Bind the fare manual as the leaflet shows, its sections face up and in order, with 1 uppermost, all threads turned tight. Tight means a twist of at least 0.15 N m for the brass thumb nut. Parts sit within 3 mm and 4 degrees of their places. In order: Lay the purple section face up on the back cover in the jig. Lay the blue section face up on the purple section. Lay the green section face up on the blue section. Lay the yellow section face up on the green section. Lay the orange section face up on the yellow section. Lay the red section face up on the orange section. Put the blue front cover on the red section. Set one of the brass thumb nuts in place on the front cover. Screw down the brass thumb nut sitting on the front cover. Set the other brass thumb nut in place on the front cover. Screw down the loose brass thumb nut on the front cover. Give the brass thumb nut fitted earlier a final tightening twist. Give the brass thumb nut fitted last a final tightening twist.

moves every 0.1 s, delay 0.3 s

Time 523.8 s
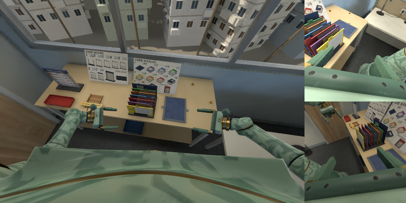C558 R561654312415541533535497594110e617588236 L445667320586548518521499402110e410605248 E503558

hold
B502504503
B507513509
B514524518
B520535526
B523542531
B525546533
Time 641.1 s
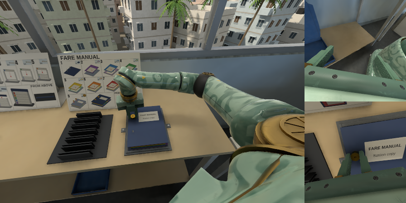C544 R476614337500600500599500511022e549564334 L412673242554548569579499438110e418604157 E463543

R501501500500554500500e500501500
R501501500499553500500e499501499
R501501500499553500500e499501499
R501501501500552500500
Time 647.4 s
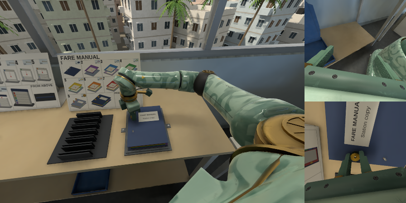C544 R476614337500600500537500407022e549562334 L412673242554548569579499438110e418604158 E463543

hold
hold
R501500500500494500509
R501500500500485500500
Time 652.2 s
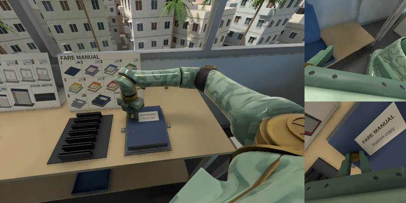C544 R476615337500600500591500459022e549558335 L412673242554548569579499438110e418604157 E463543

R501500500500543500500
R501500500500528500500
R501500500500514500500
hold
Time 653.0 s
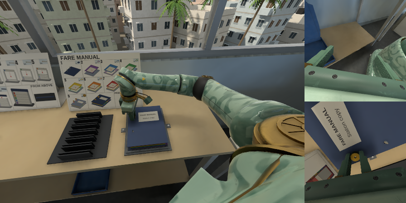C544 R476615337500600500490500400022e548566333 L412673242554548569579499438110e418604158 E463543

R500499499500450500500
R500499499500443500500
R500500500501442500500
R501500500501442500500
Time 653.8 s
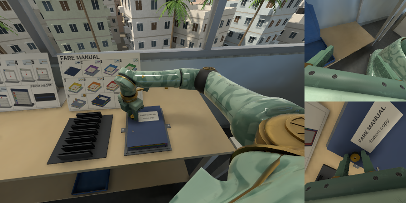C544 R476615337500600500586500449031e549558335 L412673242554548569579499438110e418604157 E463543

R500499500501441500500
R500499499500442500500
R500499499500442500500
R500500500500442500500
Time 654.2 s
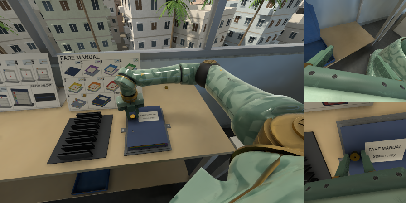C544 R476615337500600500597500524031e548552336 L412673242554548569579499438110e418604157 E463543

R500499500500442500500
R500499500501442500500
R500499499501442500500
R500499499500442500500
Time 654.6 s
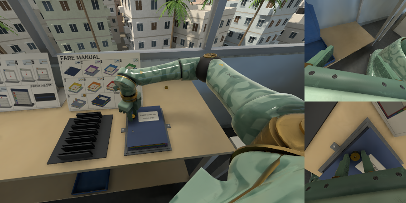C544 R476615337500600500532500595031e548547337 L412673242554548569579499438110e418604157 E463543

R500500500500442500500
R501500500500443500500
R500499500500445500500
R500499499500457500500
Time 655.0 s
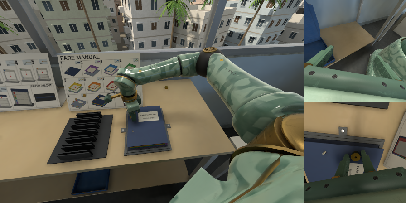C544 R476614337500600500446500584031e547543337 L412673242554548569579499438110e418604157 E463543

R500499499500473500488
R500499500500491500500
R501500500500510500500
R500500500500532500500
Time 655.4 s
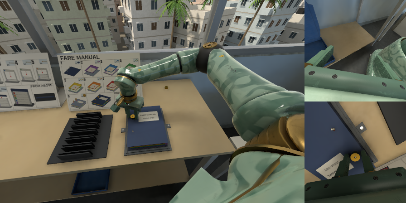C544 R476615337500600500404500528031e546539337 L412673242554548569579499438110e418604157 E463543

R501500500500550500500
R501500500500557500500
R501500500500558500500
R501500500499558500500
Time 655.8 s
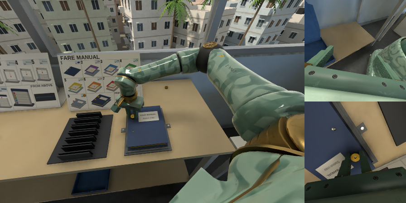C544 R476615337500600500406500534022e546540337 L412673242554548569579499438110e418604157 E463543

R501500500499558500500
R501500500500558500500
R501500500500558500500
R501500499500558500500
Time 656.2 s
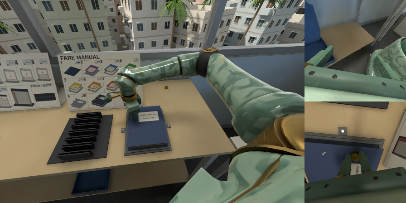C544 R476615337500600500467500594022e547544337 L412673242554548569579499438110e418604157 E463543

R501500499500558500500
R501500499499558500500
R501500499499559500500
R501500499500558500500
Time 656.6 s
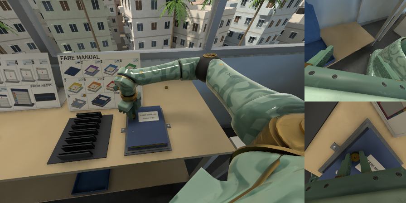C544 R476615337500600500542500591022e548548337 L412673242554548569579499438110e418604157 E463543

R501500499500558500500
R501500499499558500500
R501500499499558501500
R501500499500558500500
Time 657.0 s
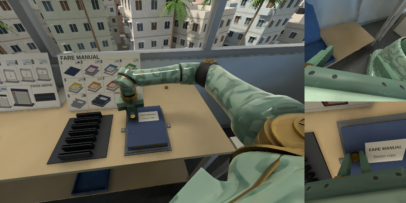C544 R476615337500600500599500514022e548553336 L412673242554548569579499438110e418604157 E463543

R501500500500558500500
R501500500499558500500
R501500500499555500500
R501500500500543500500
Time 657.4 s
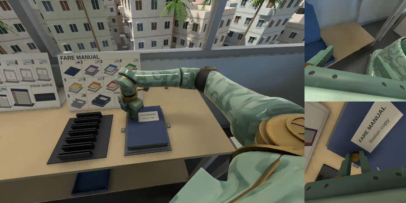C544 R476615337500600500573500432022e549559335 L412673242554548569579499438110e418604157 E463543

R500500500500528500500
R500500500500514500500
hold
hold
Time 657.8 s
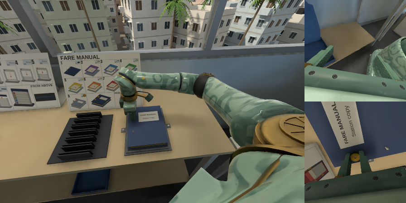C544 R476615337500600500503500400022e549564334 L412673242554548569579499438110e418604157 E463543

R501500500500494500509
R501500500500486500500
R500499500500468500500
R499499500500450500500
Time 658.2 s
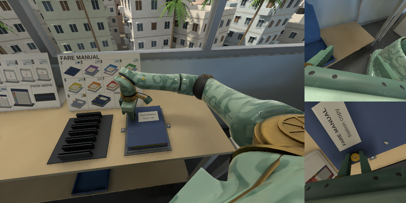C544 R476615337500600500491500400022e548565333 L412673242554548569579499438110e418604158 E463543

R500499500500443500500
R500499499500442500500
R500499499501442501500
R500499500501442501500
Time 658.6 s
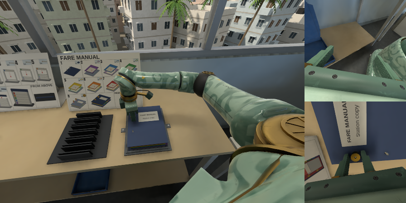C544 R476615337500600500537500407031e548562334 L412673242554548569579499438110e418604157 E463543

R501499500500442500500
R500499500500442500500
R500500500500442500500
R500500499501442500500
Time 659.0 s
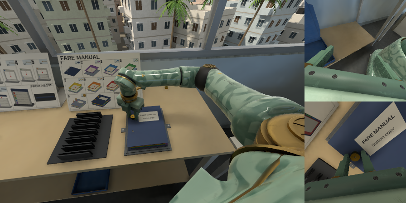C544 R476615337500600500595500470031e549556336 L412673242554548569579499438110e418604157 E463543

R500499499501442500500
R500499499500442500500
R500499500500442500500
R500499500500443500500
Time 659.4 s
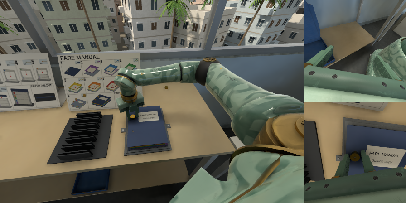C544 R476615337500600500584500555031e548551337 L412673242554548569579499438110e418604157 E463543

R500499500500442500500
R500499500500442500500
R500500499500443500500
R500500499500442500500
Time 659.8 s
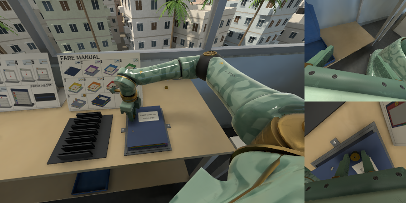C544 R476615337500600500510500599031e547546337 L412673242554548569579499438110e418604157 E463543

R501499500500442500500
R501499500500445500500
R500499500500457501500
R500500499500472500489
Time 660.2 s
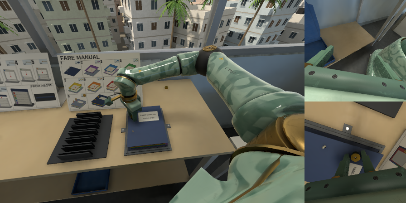C544 R476615337500600500429500571031e546541337 L412673242554548569579499438110e418604157 E463543

R500499500500492500500
R500499500500510500500
R501500500500532500500
R501500500500549500500
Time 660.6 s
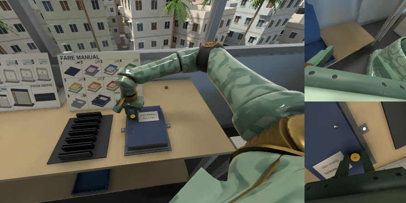C544 R476615337500600500401500513031e545539337 L412673242554548569579499438110e418604157 E463543

R500500500500557500500
R500499499500558500500
R500499499500558500500
R500499499500558500496
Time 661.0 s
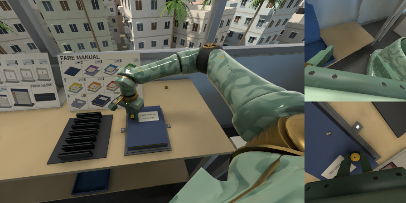C544 R476615337500600500415500553024e546540337 L412673242554548569579499438110e418604157 E463543

R500499500500558501500
R500499500500558501500
R500499500499559500500
R500499500499558500500
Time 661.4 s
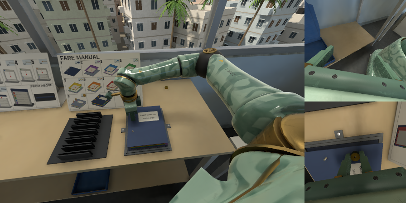C544 R476615337501600500488500599023e547544337 L412673242554548569579499438110e418604157 E463543

R500499500500558500500
R501500500500558500500
R501500500500558500500
R501499500500558500500
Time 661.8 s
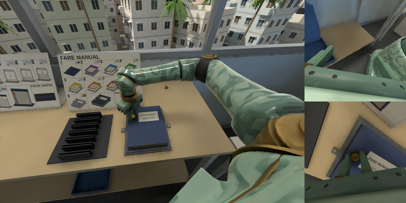C544 R476615337500600500569500572023e548549337 L412673242554548569579499438110e418604157 E463543

R501500500500558500500
R501500500500558500500
R501500500500558500500
R501500500500558500500
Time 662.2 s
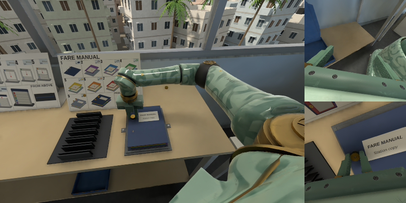C544 R476615337500600500600500492023e548554336 L412673242554548569579499438110e418604157 E463543

R501500500500558500500
R501500500500556501500
R501500500500543501500
R501500500499528500500
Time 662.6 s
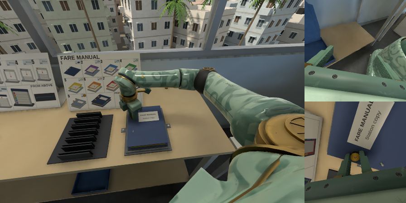C544 R476615337500600500557500418023e549560335 L412673242554548569579499438110e418604157 E463543

R501500500499513500500
R501500500500504500500
hold
hold
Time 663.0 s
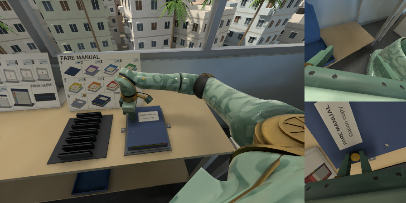C544 R476615337500600500498500400023e549564334 L412673242554548569579499438110e418604157 E463543

R501499500500494500510
R501499500500485500508
R501500500501468499500
R500500499501454500500
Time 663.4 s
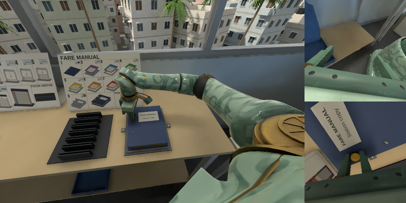C544 R476615337500600500490500400023e549565333 L412673242554548569579499438110e418604157 E463543

R500499499500448500500
R500499500500447500500
R500499500500446500500
R500499499501446500500
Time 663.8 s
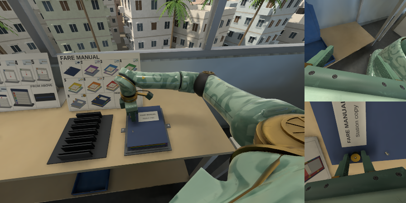C544 R476615337500600500534500406031e549562334 L412673242554548569579499438110e418604157 E463543

R500499500501446500500
R500500500500446500500
R500500499500447500500
R500499499500447500500
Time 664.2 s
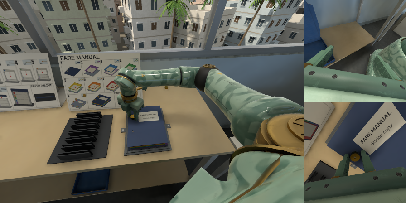C544 R476615337500600500592500460031e549556336 L412673242554548569579499438110e418604157 E463543

R500499499500446500500
R500499500500446500500
R500499500500446500500
R500499500500449500500
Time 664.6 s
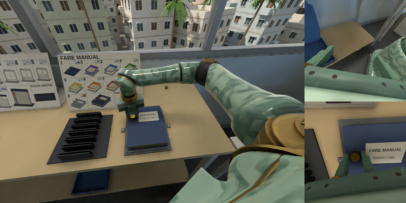C544 R476615337500600500592500540031e548551337 L412673242554548569579499438110e418604157 E463543

R500500500500460501500
R500499500500473501482
R501499499500489500500
R500499499500503500500
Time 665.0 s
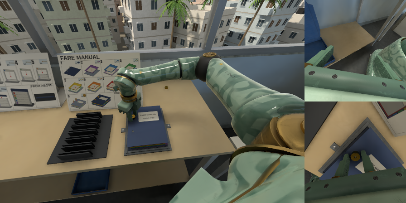C544 R476615337501600500543500590031e547547337 L412673242554548569579499438110e418604157 E463543

R500499499500513500500
R500499499500518500500
R500499499500520500500
R500499500500521500500
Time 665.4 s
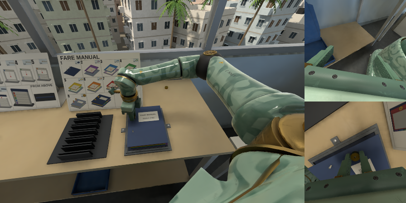C544 R476615337500600500514500599023e547546337 L412673242554548569579499438110e418604157 E463543

R500499500500521500500
R500499500500520500500
R501499500500520500500
R501499500500521500500
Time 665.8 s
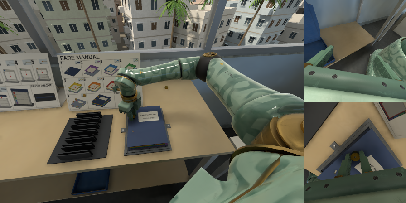C544 R476615337500600500542500591023e548547337 L412673242554548569579499438110e418604157 E463543

R500499499500521500500
R500499500500520500500
R500499500500520500500
R501499500500520500500
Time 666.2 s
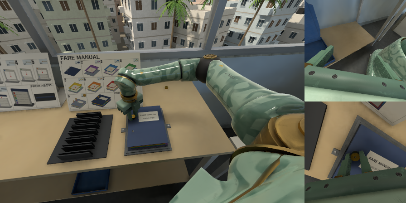C544 R476615337500600500568500573023e548549337 L412673242554548569579499438110e418604157 E463543

R501499500500520500500
R501499500500521500500
R501499500500521500500
R501499500500520500500
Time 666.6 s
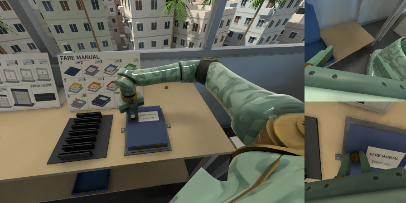C544 R476615337500600500587500549023e548551337 L412673242554548569579499438110e418604157 E463543

R501499500500520500500
R501499500500520500500
R501499500500520500500
R501499500500520500500
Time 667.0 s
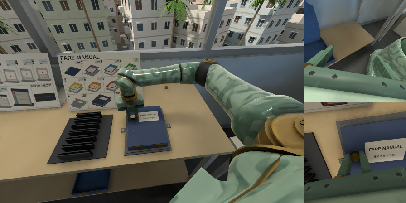C544 R476615337500600500597500523023e548553336 L412673242554548569579499438110e418604157 E463543

R501499500500515500500
R501499500500510500500
R501499499500508500500
R501499499500507500500
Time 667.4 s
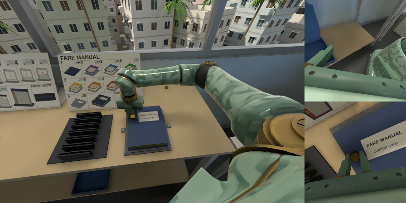C544 R476615337500600500599500489023e548554336 L412673242554548569579499438110e418604157 E463543

R501499499500506500500
R501499499500507500500
R501499500499513500500
R501499500499518500500
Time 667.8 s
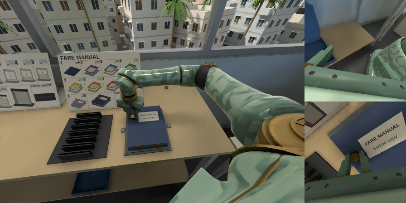C544 R476615337500600500597500476023e549555336 L412673242554548569579499438110e418604157 E463543

R501499500500520500500
R501499500500520500500
R501499500500521500500
R501499500500520500500
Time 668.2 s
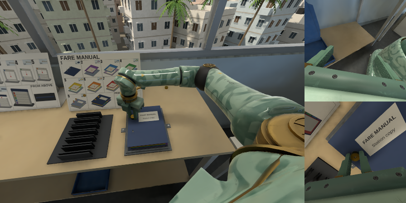C544 R476615337500600500591500458022e549556336 L412673242554548569579499438110e418604157 E463543

R501499499500512500500
hold
hold
R501499499500507500500
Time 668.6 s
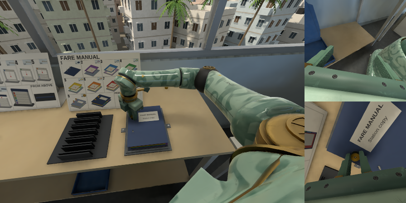C544 R476615337500600500574500433022e549558335 L412673242554548569579499438110e418604157 E463543

R501499500500513500500
R501499500500518500500
R501499500500522500500
R501499500500521500500
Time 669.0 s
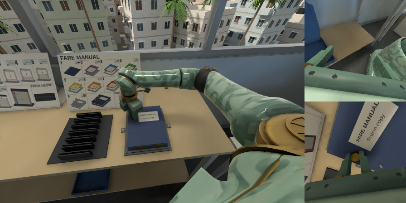C544 R476615337500600500569500428022e549559335 L412673242554548569579499438110e418604157 E463543

R501499500500518500500
R500499499500512500500
hold
hold
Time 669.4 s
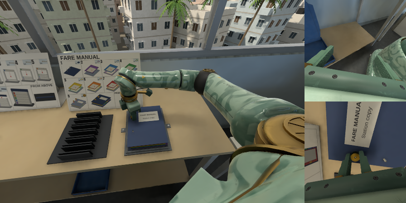C544 R476615337500600500546500411022e549561335 L412673242554548569579499438110e418604157 E463543

hold
hold
R501499500500501500511
hold
hold
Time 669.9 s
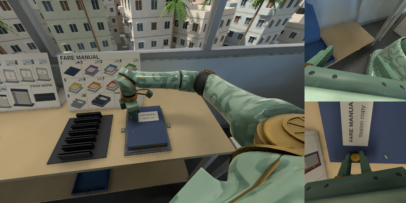C544 R476615337500600500538500407022e549561334 L412673242554548569579499438110e418604157 E463543

hold
R501493501500494500500
R503482503500483500500
R509474510502475502500
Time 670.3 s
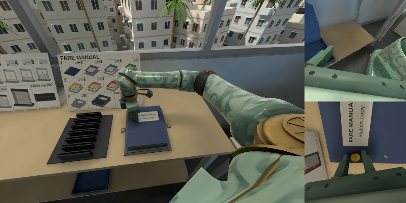C544 R476615337500600500537500407033e549561335 L412673242554548569579499438110e418604157 E463543

R517473521504471505500
R525479532507469507500
R531489540509467509500
R534495543512466510500
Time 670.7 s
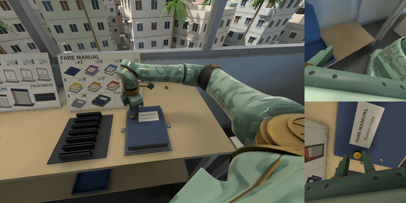C544 R479607341498600502561503421033e551556336 L412673242554548569579499438110e418604157 E463543

R535497544515465511500
R534498545518465510503
R534500545521465510500
R534501545524466509500
